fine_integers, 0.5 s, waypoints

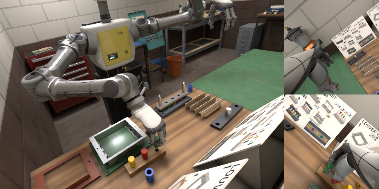R 741 -206 86, 0 0 -100, 100 9 0, 15, tips 16 33 134, 26 64 136, 7 65 135, -11 45 62. L 615 334 363, 0 0 -100, -100 0 0, 66, tips 12 -10 134, 25 -92 136, 6 -92 136, -11 -44 71. Base. Camera 1066 -433 534, -73 44 -53, 58 80 -13
74102,-20638,8561,21132,23216,3,1529,1568,3296,13388,2566,6397,13586,710,6495,13531,-1063,4459,6205,61493,33416,36330,22204,-22204,-22,6562,1190,-993,13415,2540,-9184,13550,641,-9165,13572,-1070,-4369,7118,0,0,0

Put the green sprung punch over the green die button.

69637,-12271,11884,19708,24434,14,33,1768,6096,12388,2266,4797,12986,610,5195,12931,-1064,4544,6075,61490,33469,36313,22210,-22209,-11,6562,1168,-970,13412,2514,-9169,13553,638,-9185,13575,-1071,-4389,7102,0,-2,-2
